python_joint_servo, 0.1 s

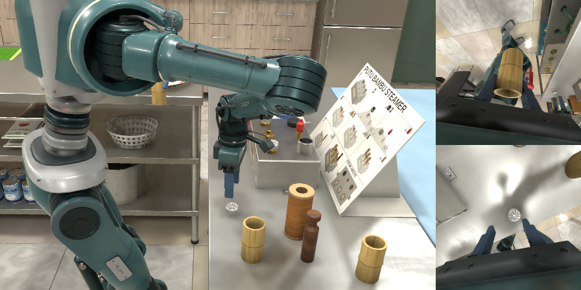R joints 86 48 -125 127 -118 63 127, 308 -191 64, 2 -1 -100, -65 -76 0, 58. L joints 96 75 -117 111 -63 80 -112, 296 294 166, -43 -36 -83, 65 -76 0, 47. Torso joints 449. Base. Camera -168 -1010 676, 41 78 -47, 89 -45 3
right.servo_j([1.508, 0.835, -2.177, 2.208, -2.051, 1.102, 2.216])
right.gripper.move(0.058)
left.servo_j([1.675, 1.305, -2.044, 1.939, -1.093, 1.392, -1.954])
left.gripper.move(0.047)
torso.move(0.449)
base.move(0.000, 0.000, 0.000)

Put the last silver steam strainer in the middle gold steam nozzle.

right.servo_j([1.438, 0.890, -2.155, 2.193, -2.093, 1.093, 2.167])
left.servo_j([1.676, 1.305, -2.044, 1.938, -1.093, 1.393, -1.954])
left.gripper.move(0.033)
